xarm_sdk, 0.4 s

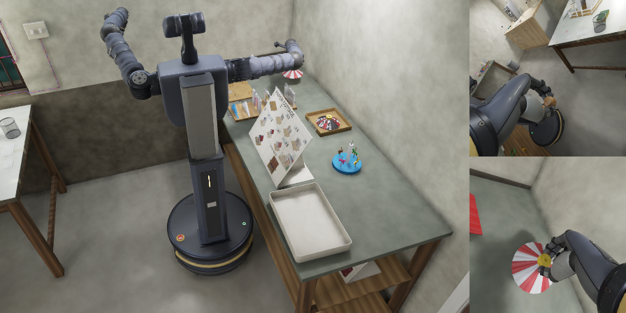R 547 -696 104, 0 0 -100, 71 -71 0, 25, tips 15 23 125, 21 65 125, 4 62 126, -13 57 122, -27 58 109. L 593 350 321, -1 0 -100, 76 -65 -1, 17, tips 15 -31 124, 24 -64 125, 7 -63 125, -10 -43 56, -22 -41 51. Base. Camera -1408 148 1273, 72 -16 -68, -25 -97 -3
right.set_servo_cartesian([547.0, -696.4, 104.4, 179.9, -0.3, 44.8])
right.set_gripper_position(218)
right.move_thumb(15.4, 23.4, 124.6)
right.move_index(21.2, 64.5, 125.2)
right.move_middle(3.8, 61.5, 126.1)
right.move_ring(-12.6, 56.5, 121.8)
right.move_little(-27.3, 58.2, 109.1)
left.set_servo_cartesian([592.8, 350.3, 320.5, -179.6, 0.0, 49.8])
left.set_gripper_position(151)
left.move_thumb(14.8, -31.4, 123.8)
left.move_index(24.0, -63.8, 124.9)
left.move_middle(6.7, -63.0, 125.1)
left.move_ring(-9.8, -42.8, 55.6)
left.move_little(-21.7, -41.4, 51.1)
base.move(0.0, 0.0, 0.0)

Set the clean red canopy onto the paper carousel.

right.set_servo_cartesian([529.7, -680.0, 133.7, 179.9, -0.2, 44.8])
right.set_gripper_position(82)
right.move_thumb(14.8, 34.3, 122.3)
right.move_index(20.9, 59.2, 123.9)
right.move_middle(4.3, 54.1, 123.3)
right.move_ring(-12.6, 56.4, 121.8)
right.move_little(-27.2, 58.2, 109.1)
left.set_servo_cartesian([592.7, 350.4, 320.7, -179.6, 0.0, 49.8])
left.set_gripper_position(20)
left.move_thumb(16.4, -47.6, 118.7)
left.move_index(22.0, -55.2, 122.4)
left.move_middle(6.6, -55.2, 121.8)
left.move_ring(-10.0, -42.7, 55.6)
left.move_little(-21.3, -41.4, 51.2)
